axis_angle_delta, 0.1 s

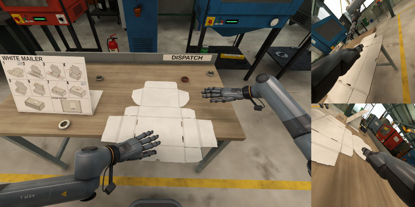R 598 -341 844, 10 21 -97, 45 86 23, 27, tips 61 101 75, 33 139 101, 6 150 104, -22 143 99. L 324 66 843, 13 -16 -98, -59 78 -21, 25, tips 58 -103 74, 33 -139 101, 6 -150 105, -22 -144 97. Base. Head 0 50. Camera 127 0 1414, 64 0 -77, 0 -100 0

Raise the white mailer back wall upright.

right position: 0.0 0.1 -0.4; gripper: 2.8; thumb: -0.3 0.2 -0.1; index: 0.1 0.4 -0.5; middle: 0.0 0.3 -0.3; ring: 0.0 0.1 -0.1
left position: 0.0 0.0 -1.1; rotation: 0.39 -0.53 0.75 0.2; gripper: 2.5; thumb: 0.1 0.0 0.0; index: 0.1 -0.3 -0.4; middle: 0.0 -0.4 -0.5; ring: 0.0 0.0 0.0
